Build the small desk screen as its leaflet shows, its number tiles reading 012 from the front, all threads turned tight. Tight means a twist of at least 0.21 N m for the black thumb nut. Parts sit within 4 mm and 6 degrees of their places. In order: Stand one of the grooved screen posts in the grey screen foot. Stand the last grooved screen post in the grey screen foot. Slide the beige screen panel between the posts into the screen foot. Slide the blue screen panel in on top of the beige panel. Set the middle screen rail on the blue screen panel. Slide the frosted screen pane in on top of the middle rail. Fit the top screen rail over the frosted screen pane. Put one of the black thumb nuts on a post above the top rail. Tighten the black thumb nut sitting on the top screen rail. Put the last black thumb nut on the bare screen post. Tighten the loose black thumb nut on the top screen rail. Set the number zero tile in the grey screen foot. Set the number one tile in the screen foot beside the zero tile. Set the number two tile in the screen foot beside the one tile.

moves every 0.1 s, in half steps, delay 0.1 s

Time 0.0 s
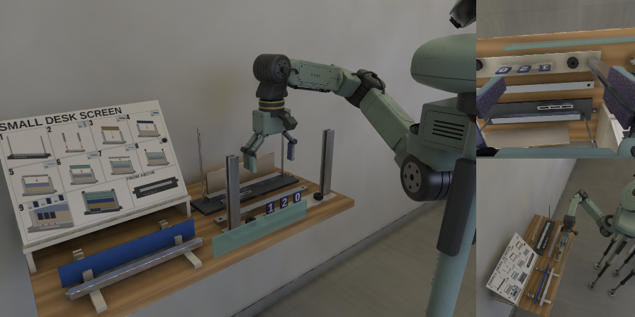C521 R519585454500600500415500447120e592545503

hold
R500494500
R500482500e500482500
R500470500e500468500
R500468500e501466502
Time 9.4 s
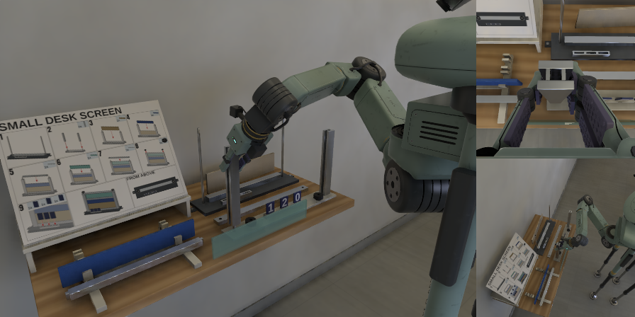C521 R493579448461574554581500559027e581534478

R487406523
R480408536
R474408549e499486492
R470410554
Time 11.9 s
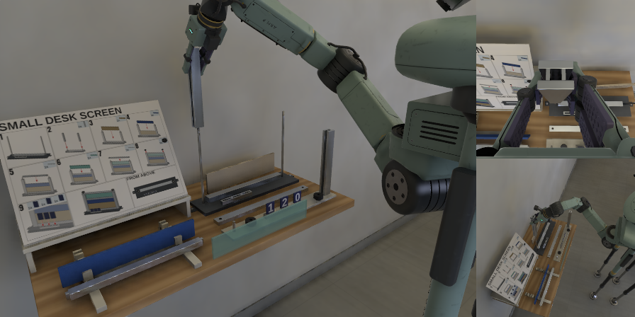C521 R467524488460574554580500560027e565528472

R502510499
R500510500
R500510500
R500510500
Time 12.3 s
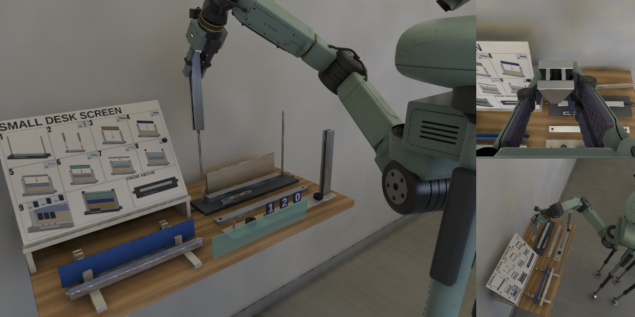C521 R467526489460574554580500560027e566529473

R500510500
R500510500
R501508496
hold
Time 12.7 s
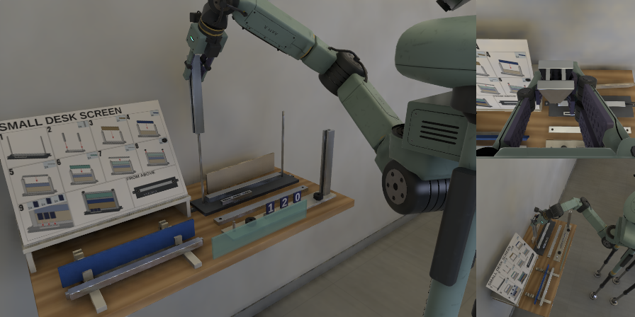C521 R467528489460574554580500560027e567530474

R503500497
R505498503
R502500506
R498500507
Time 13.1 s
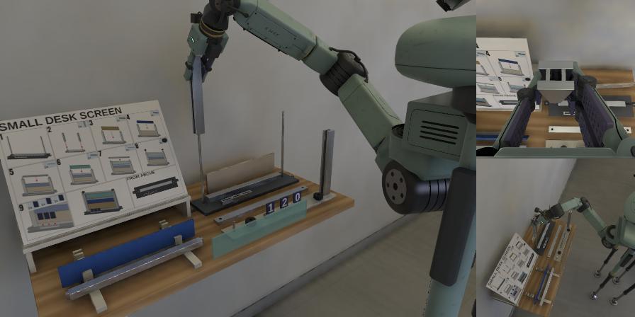C521 R468528488460574554580500560027e567530474

R494500502
R495500497
hold
R501502497
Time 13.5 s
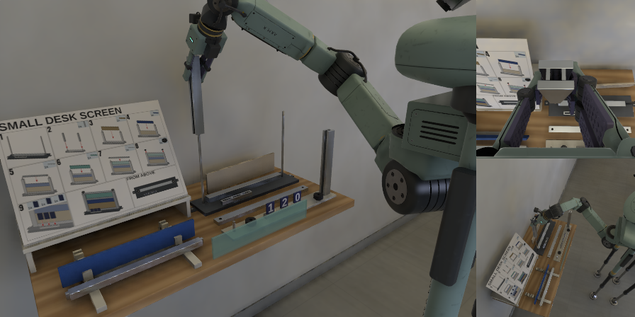C521 R467528489460574554580500560027e566530474

R504506499
R502510499
hold
hold
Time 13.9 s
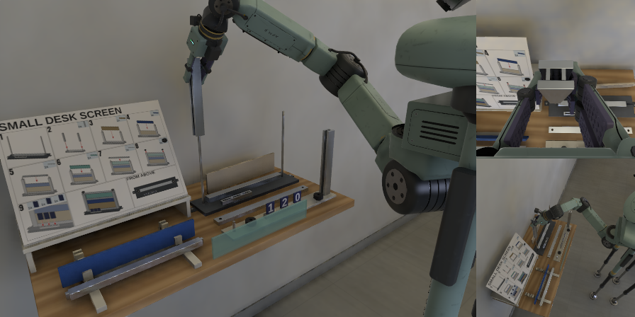C521 R467530489460574554580500560027e567531474

hold
R502506499
R502518499
R500538500
R500554500
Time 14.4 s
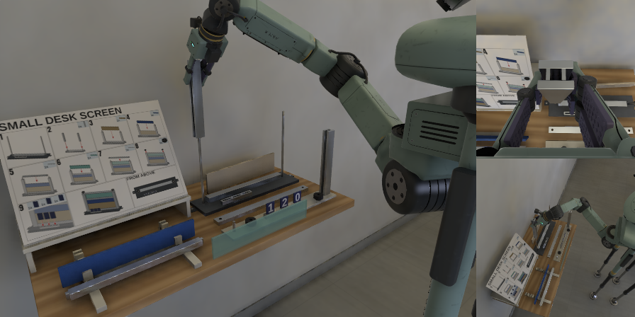C521 R467532488460574554580500560027e568533476

R500572500
R500580500
R500586500e509548522
R500586500
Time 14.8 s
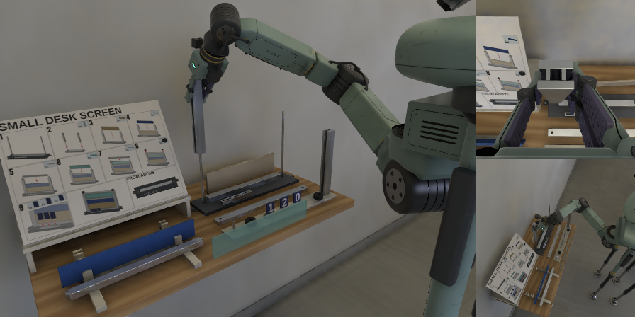C521 R467545488460574554580500560027e570538479

R500582500
R499578498498500501500
R500576500499500503500
R498576501
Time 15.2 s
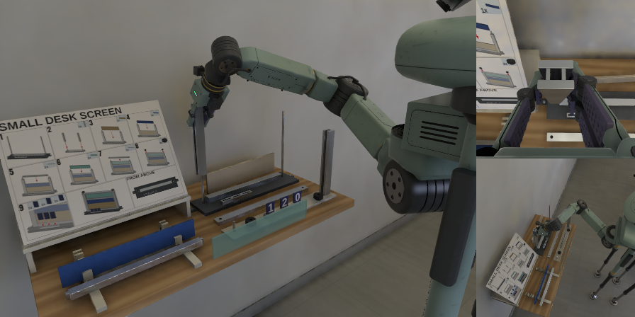C521 R467563488460574554580500560027e573547483

R497568499499500503500
R496560499
R496550499
R496542499
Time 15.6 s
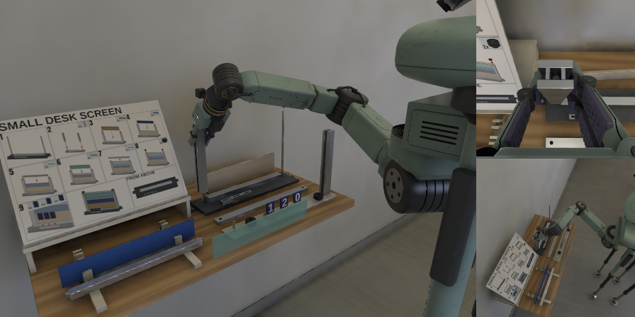C521 R467577489459574554580500559027e574555485

R497532499
R497524499
R496516499
R496510499
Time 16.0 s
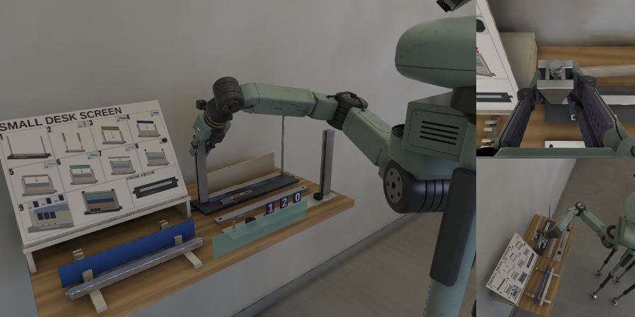C521 R467585489459574554580501559027e575558486

hold
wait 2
R500500500500500500500
hold
hold
